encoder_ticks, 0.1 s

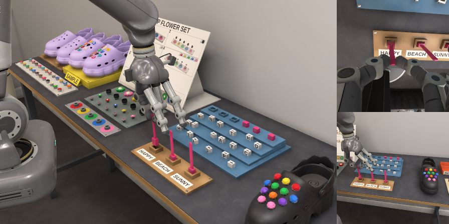R joints -28 7 -8 125 -18 56 75, 442 129 119, 2 -6 -100, 40 -92 6, 6, tips 0 -16 175, 30 100 173, 0 13 177, -30 101 174. Torso joints 692. Base. Camera 277 -920 666, 18 87 -45, 97 -23 -7
1724,2126,1958,3474,1841,2685,2896,6,0,-16,175,30,100,173,0,13,177,-30,101,174,692,0,0,2048

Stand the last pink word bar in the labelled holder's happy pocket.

1724,2135,1959,3480,1847,2667,2901,0,0,-13,174,30,100,173,0,8,175,-30,101,174,692,0,0,2048
